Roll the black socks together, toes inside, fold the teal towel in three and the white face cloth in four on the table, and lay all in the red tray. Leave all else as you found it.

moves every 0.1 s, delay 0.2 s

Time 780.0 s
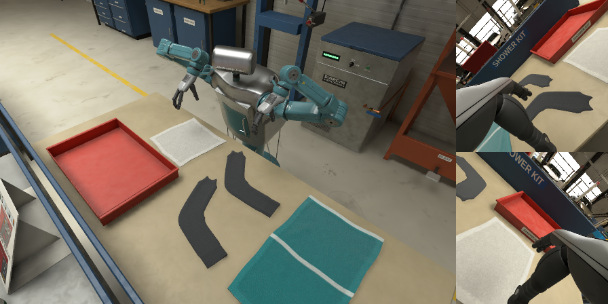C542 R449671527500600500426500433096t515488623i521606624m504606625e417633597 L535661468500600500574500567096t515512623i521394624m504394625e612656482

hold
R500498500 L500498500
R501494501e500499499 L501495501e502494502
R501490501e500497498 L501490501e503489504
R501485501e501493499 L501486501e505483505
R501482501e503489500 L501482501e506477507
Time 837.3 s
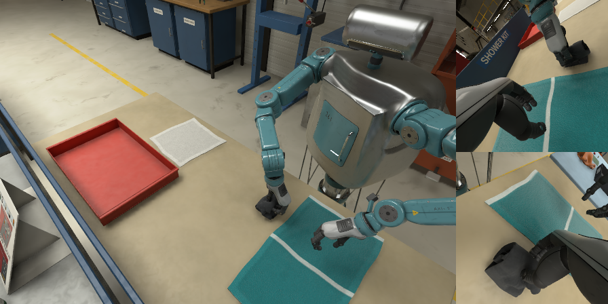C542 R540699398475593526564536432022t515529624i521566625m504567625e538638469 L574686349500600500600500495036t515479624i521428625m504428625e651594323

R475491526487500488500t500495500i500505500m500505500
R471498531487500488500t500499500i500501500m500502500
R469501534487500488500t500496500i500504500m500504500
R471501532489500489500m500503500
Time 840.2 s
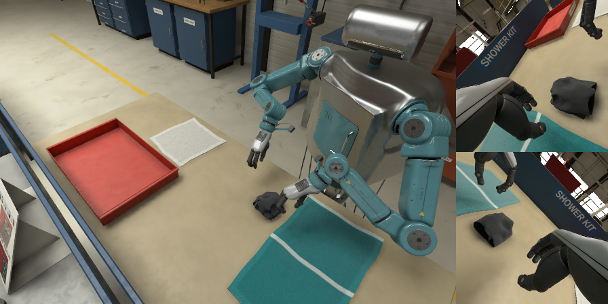C542 R530690443497600495433494426037t515521624i521573625m504573625e540654536 L552688386497600499597503524036t515479624i521428625m504428625e629669346

R505498517501529500500 L495502529500495500500
R504498514501523499500 L494501523500495501500
R502499507501512499500 L496500511
R501501502501504500500 L499500503
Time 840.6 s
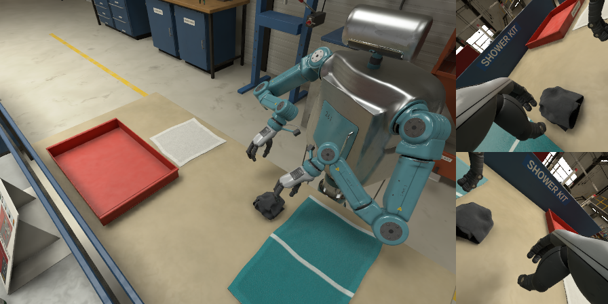C542 R532689450495600498408495461037t515521624i521573625m504573625e544661532 L550688399496600499595504532036t515479624i521428625m504428625e620675358

R500501499
hold
B499500503
R500500500 B495503513
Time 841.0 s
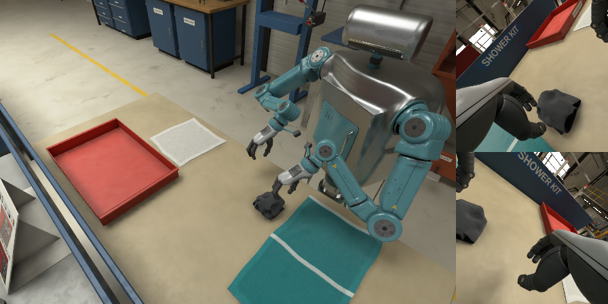C542 R532689451495600499405495468037t515521624i521573625m504573625e545663529 L549688400495600499594505533036t515479624i521428625m504428625e618676361

B488508527
B482513541
B477516553
B473518561
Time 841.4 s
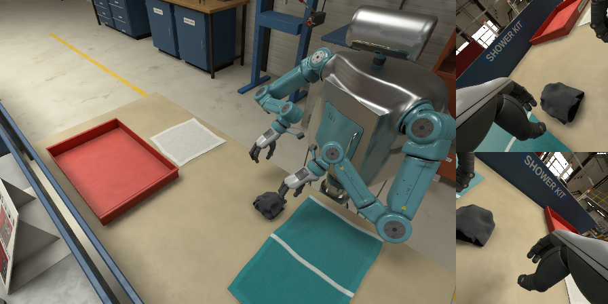C542 R536689445496600498407495462037t515521624i521573625m504573625e544663525 L557688395496600498592504538036t515479624i521428625m504428625e625676360

B470519567
B469520569
B470520568
L500500500 B472518564
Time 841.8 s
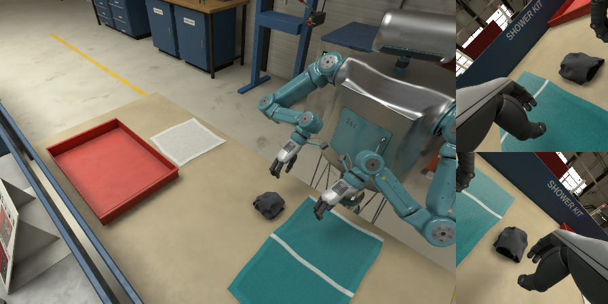C542 R552689426496600498415495447037t515521624i521573625m504573625e547663505 L581688380496600498585505553036t515479624i521428625m504428625e657676358

B475516556
B480513545
B487509532
B493505517
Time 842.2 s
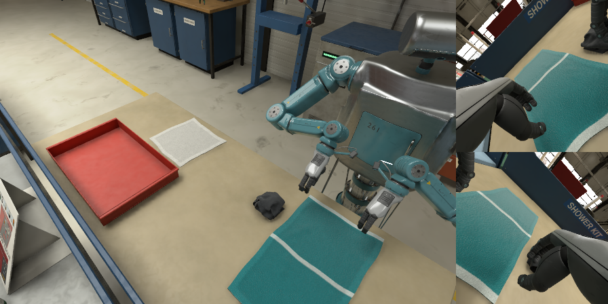C542 R575689408496600497427495431037t515521624i521573625m504573625e554663485 L612688369496600497572505569036t515479624i521428625m504428625e691676362

L498501500500500499500
hold
hold
hold
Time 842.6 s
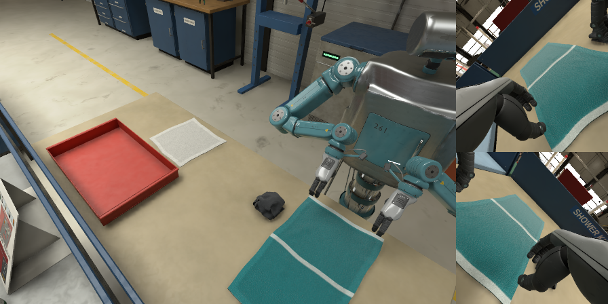C542 R583689404496600497432495427037t515521624i521573625m504573625e557663479 L623688367497600497568504573036t515479624i521428625m504428625e701676365

hold
hold
hold
R502514505 L506514501
R504528510 L511528502
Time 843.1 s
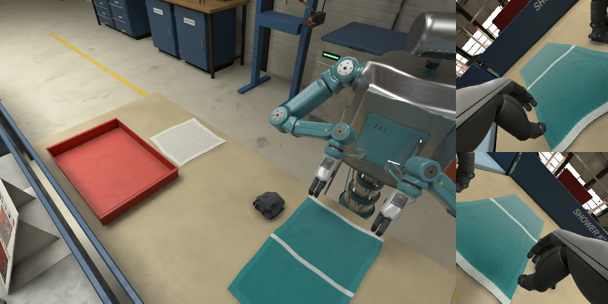C542 R583689404497600497432495427037t515521624i521573625m504573625e557663479 L622688367497600497568504573036t515479624i521428625m504428625e701676365

R504533512 L514534503
R504533511 L513534503500501500500
R504532510 L512532502
R503529509e503502514 L511529501
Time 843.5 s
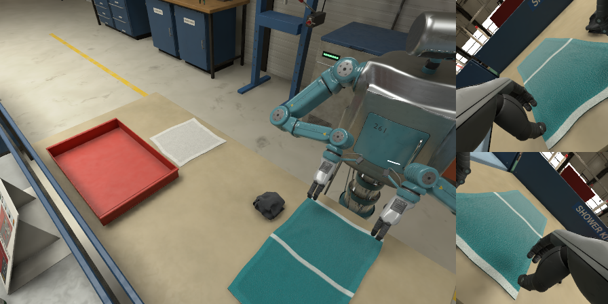C542 R584698407497600497432495427037t515521624i521573625m504573625e559665485 L626698368497600497568504573036t515479624i521428625m504428625e710677367

R502522506 L507522501
R500515502t500503500i500497500m500497500 L502516501t500499501i500503500m500503500
R499507500i500498500m500499500 L499508499t500499500i500502500m500501500
R498505499500500500500t501508498i500496499m500498499 L499504499500500500500t500493499i500505499m500502500
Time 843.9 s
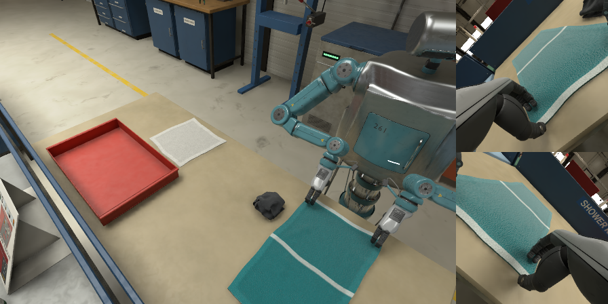C542 R585709411496600497432495427037t515521624i521573625m504573625e561667491 L630709368497600497568504573036t515479624i521428625m504428625e719677370

R497505498t501514497i500492498m500496499 L498505498499500500500t501485497i500509498m500504499
R497505498499500501500t501514497 L498505498499500501500t502481496i500512497m500505499
R497504498t501515497i500491498m500496499 L498504498m500505499
R498503499500500501500t501511498i500492499m500497500 L499503498499500500500t501491498i500508499m500504500
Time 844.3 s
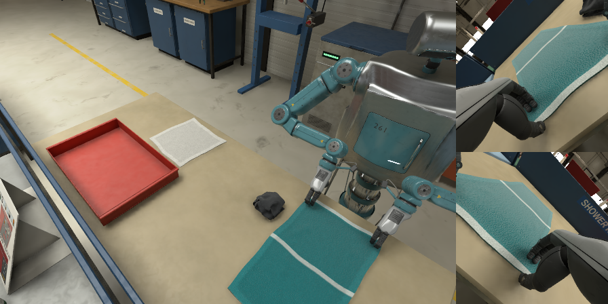C542 R585711411497600496432495427032t515523624i521570625m504570624e561667491 L630711368496600496568505573031t515476624i521431625m504430625e719677370

R498503499500500501500t501508498i500493499m500497500 L499503499499500500500t500495499i500506499m500504500
R499503499t500506498i500494499m500497500 L499502499t500495499i500505499m500503500e499499497
R499503499500500500500t500505498i500494499m500496500 L499503499500500500500t500494499i500506499m500503500
R498502499500500501500t500506498 L499503498t500494498m500503500
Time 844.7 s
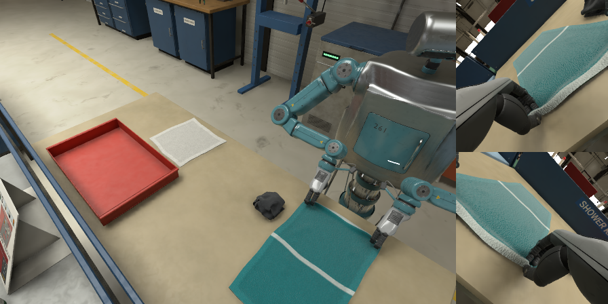C542 R584712409495600494432492427007t517540621i521560623m504563623e561667491 L629712367494600494568508573006t517460621i521441623m504438623e719677370

Ri500495499 L499501499500500500500t500493498i500506499m500503500
R499501500t500507498i499494499m500497500 L499500499t500492497i500507498m500503500
R499499500t500508498 L500500499t500491497m500503500
R499498500m500497500 L500498499i499507498m500503500
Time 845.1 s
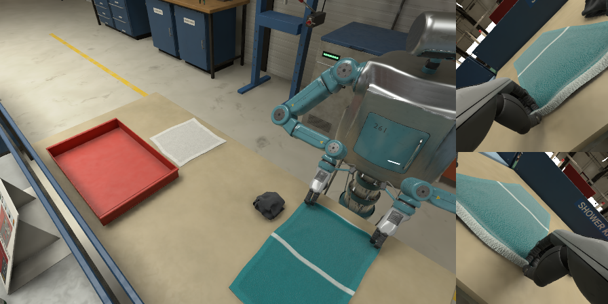C542 R583711409494600493432491427004t516540621i521558623m504561623e561667491 L628711367494600494568509572004t517460621i521443624m504440623e719676369

R498493499t501510497i500493498m500497500 L499492498t500490497
R497487497m500497500 L497486497i499508497m500503499
R497483496i500491497 L496484496t500489496i500509497m500504499
R497484496t501510496m500497499 L497485497
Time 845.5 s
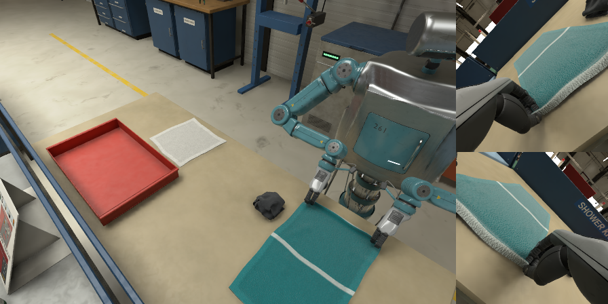C542 R583710409494600494432491427002t516541622i520558624m504558623e561667491 L628710366494600494568509573003t517460622i521444624m504442624e718676369

R498491498 L498491498
L499497500
L500500500t500488496
hold
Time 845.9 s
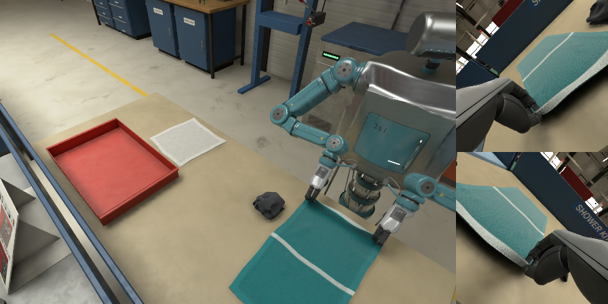C542 R582704407494600494432491427001t516541622i521557624m504556623e560666489 L627704365494600494568509572002t517460622i521444624m504443624e716676367

hold
Rt501511497 Li499510497m501504499
hold
Rt501511496i499490497 L500500499t500487495
Rt500511496m500497500 Li500511496m500504498
Ri500489496
Rt501512495i500489496
Ri500488496m501497499
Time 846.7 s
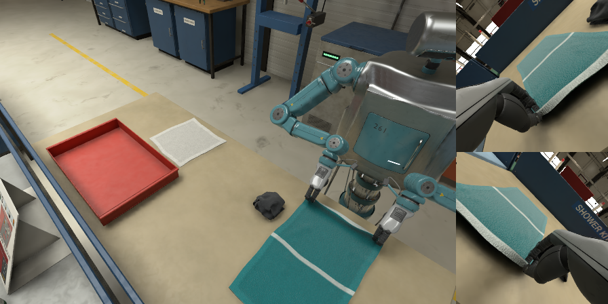C542 R582704407494600494432491427000t516541623i520558625m504555624e560666489 L627704365494600494568509573002t517461623i521444625m504444624e716676367

hold
R493491493501500499500 L493492493501500499500
R481476480502500497500t500513495e487487481 L481476480502500498500
R471467470504500496500e483481472 L470467469504500496500
R467467465504500496500e485480469 L466467466505500496500
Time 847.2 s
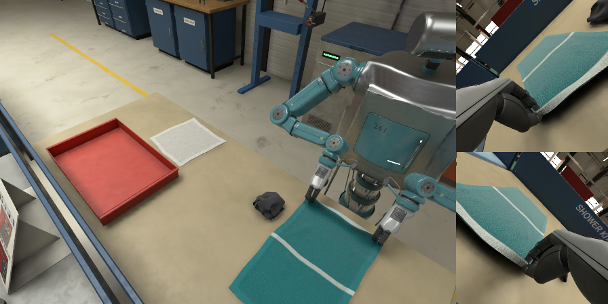C542 R581703406494600494432492427000t517541623i522557625m505554624e559665488 L626703364495600494568508573002t517461623i522444625m504444624e714676367

R465473464504500496500t500514495m500497499 L465473465504500496500
R464482462504500496500 L464482463504500496500
R462492461504500496500 L462492461505500496500t500486495e462480484
R461501461505500496500m500496498 L462501460505500496500
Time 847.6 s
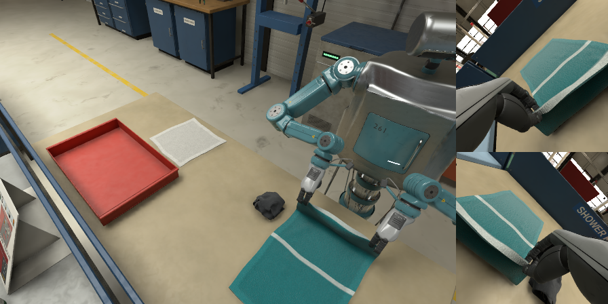C542 R569691394499600499432499427000t517541623i522557625m505554624e553657475 L614691352500600500568501573002t517461623i522444625m504444624e695671358

R464510463505500495500i498488495 L464510463504500496500m500504499
R468519467504500495500 L468519467504500496500
R472526472504500496500 L472526471505500496500
R475531475505500496500i500488496 L476530474505500496500t500485494m500505498
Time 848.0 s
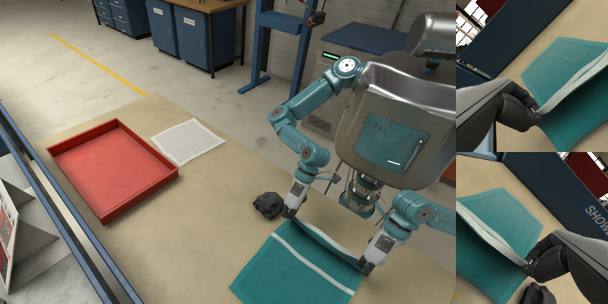C542 R552689376508599508432511428000t517541623i521557625m505554624e553651461 L596689334508599508568489572002t517461623i522444625m504444624e678663353

R479530479504500497500 L480530478504500496500
R485526485503500498500 L485526484502500497500
R489522490502500499500t501515494 L490522489
R491520492 L492519491500500500500
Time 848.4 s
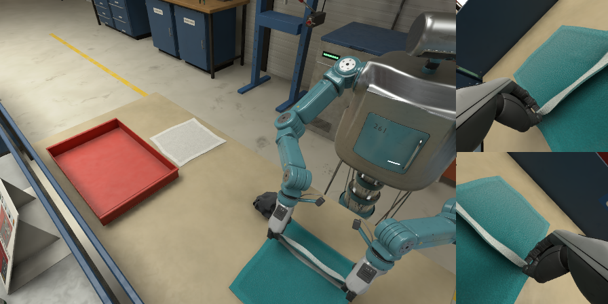C542 R541701365515598515433522429000t516540623i521556625m504554624e558649448 L586701323515598516567478571001t517461623i522445625m504445624e665655354

R493514493500500500500t500513495i499490496m500497499 L494514492t500486495i498509496m500503498
R494507494t499506498i499495498m500501500 L495507494500500500500t499494498i499504498m500500499
R495502496t499495501i499503500m500507501 L496502495t498505500i500495500m500494500
R496500496t499489501i500508500m500511501 L496500495t498510501i500491501m500491501
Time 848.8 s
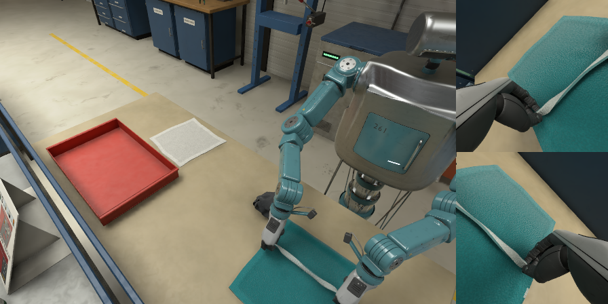C542 R538708362517597518434524429000t517540623i522556625m504554624e563647441 L582708319516597518567476571001t517461623i522445625m504445624e657651356

R496500496t499491501i500505500m500507501 L496501495i500493500
R496500495t499486500i500509500m500508500 L495500496t499512501i500490500m500491501
R497492496498500502500i500508500m500508500 L496492497498500501500i500493500m500493500
R499478499495500505500t500493500 L499478499495500504500
